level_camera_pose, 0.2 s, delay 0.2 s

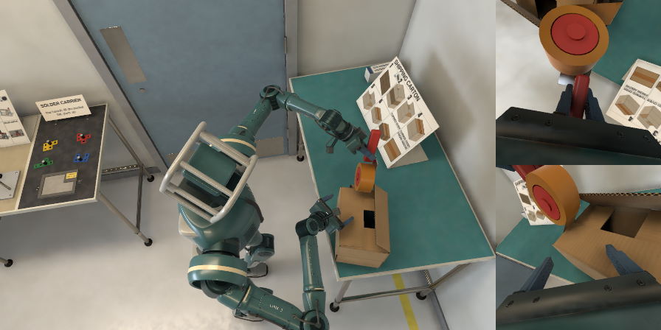R 207 1258 562, 65 51 56, 58 14 -80, 99. L 328 1141 715, 71 62 -34, 9 40 91, 22. Base. Camera 1468, -10 85 52, 99 11 0
R552815390565551556558514420099 L582785429571562466509540591022 B500500500

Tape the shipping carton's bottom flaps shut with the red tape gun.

R551807391562554557557518420110 L584782438564567462501549587000
